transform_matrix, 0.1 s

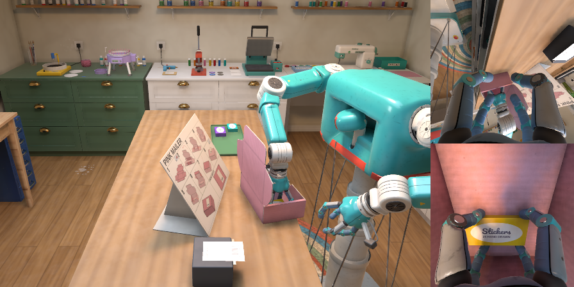R 410 40 16, -1 0 -100, -71 70 0, 76, tips 0 -46 123, 45 0 123, 0 43 123, -43 0 123. L 384 331 148, 32 -56 -77, 73 66 -17, 44, tips 0 29 123, 29 0 123, 0 -29 123, -29 0 123. Base. Camera 907 1010 773, -24 -87 -43, -97 26 1
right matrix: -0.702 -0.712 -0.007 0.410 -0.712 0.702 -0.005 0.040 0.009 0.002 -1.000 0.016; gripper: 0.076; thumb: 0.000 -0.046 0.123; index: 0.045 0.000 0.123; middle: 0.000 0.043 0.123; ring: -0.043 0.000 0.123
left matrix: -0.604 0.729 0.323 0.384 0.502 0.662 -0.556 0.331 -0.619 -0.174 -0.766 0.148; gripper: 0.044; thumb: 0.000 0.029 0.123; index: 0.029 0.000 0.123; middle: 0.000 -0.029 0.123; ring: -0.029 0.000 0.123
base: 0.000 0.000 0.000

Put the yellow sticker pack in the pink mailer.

right matrix: -0.702 -0.712 -0.007 0.411 -0.712 0.702 -0.006 0.040 0.009 0.001 -1.000 0.016; gripper: 0.061; thumb: 0.000 -0.044 0.121; index: 0.036 0.001 0.119; middle: 0.002 0.035 0.119; ring: -0.035 0.001 0.120
left matrix: -0.604 0.729 0.323 0.385 0.502 0.663 -0.556 0.331 -0.619 -0.174 -0.766 0.148; thumb: 0.000 0.029 0.122; index: 0.030 0.000 0.123; ring: -0.030 0.000 0.123
